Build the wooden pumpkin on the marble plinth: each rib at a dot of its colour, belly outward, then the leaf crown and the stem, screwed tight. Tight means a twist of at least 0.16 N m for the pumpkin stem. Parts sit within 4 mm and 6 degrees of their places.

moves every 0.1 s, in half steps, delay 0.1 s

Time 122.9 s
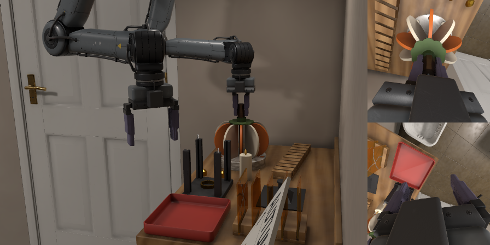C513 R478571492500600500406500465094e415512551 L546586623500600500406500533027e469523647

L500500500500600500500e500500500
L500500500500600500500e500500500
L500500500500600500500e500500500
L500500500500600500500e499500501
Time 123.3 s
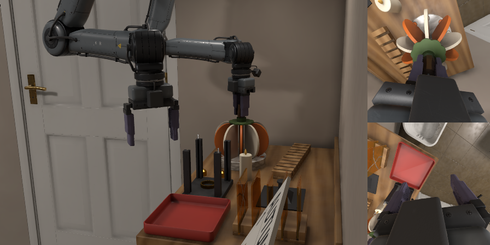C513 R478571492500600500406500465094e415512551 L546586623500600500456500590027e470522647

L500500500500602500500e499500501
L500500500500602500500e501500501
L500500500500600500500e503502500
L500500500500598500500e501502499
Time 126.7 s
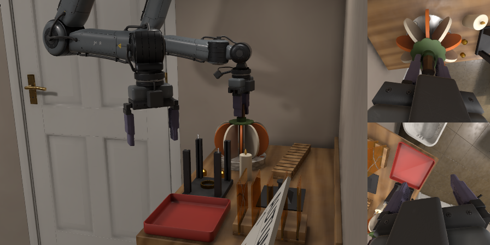C513 R478571492500600500406500465094e416512551 L546586623500600500447500415036e463519658

L500500500500400500500
L500500500500400500500e520508504
L500500500500400500500
L500500500500400500500
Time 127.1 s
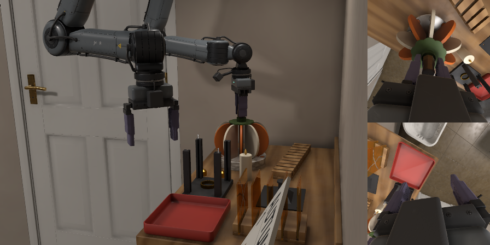C513 R478571492500600500406500465094e416512551 L546586623501600500522500402036e466520659

L500500500499400501500
L500500500499400501500
L501500499500398500500
L501500501501400501500
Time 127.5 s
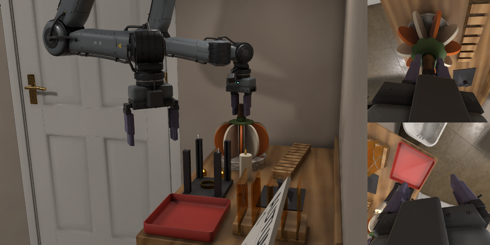C513 R478571492500600500406500465094e416512551 L546586623501600499585499447036e470521658

L500500500501400501500e521508508
L500502500500400500500
L499502501500400500500e501502499
L501500499500400500500e498500504
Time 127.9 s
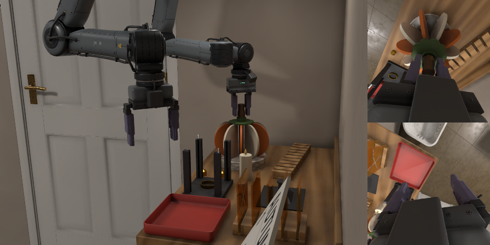C513 R478571492500600500406500465094e416512551 L546586623501600500598500522036e475523659

L499500501500398500500e498500504
L500498500500398500500e500500500
L500500500499400501500e500500500
L501500501500400500500e501502499
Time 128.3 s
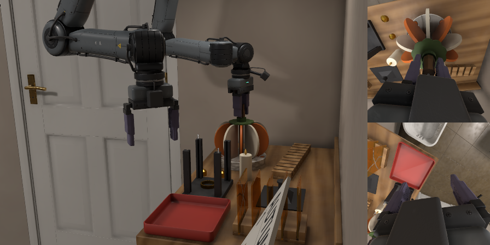C513 R478571492500600500406500465094e415512551 L546586623500600500554500584036e475522659

L499500499500412500500
L500500500500450500500e501500499
hold
hold
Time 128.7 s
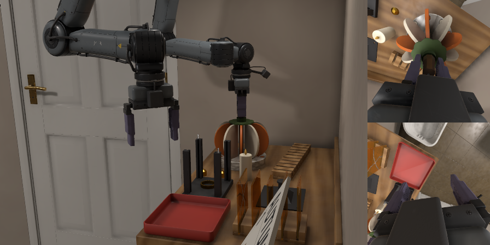C513 R478571492500600500406500465094e416512551 L546586623500600500505500600036e475523659

L501498499500500500489
hold
L500500500
hold
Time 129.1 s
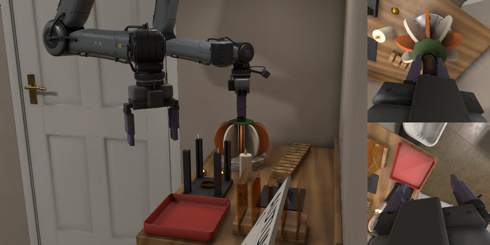C513 R478571492500600500406500465094e415512551 L546586623500600500505500600028e476523660

L499502499500514500496
L499502499500554500500
L499502499500588500500
L497502500500600500500
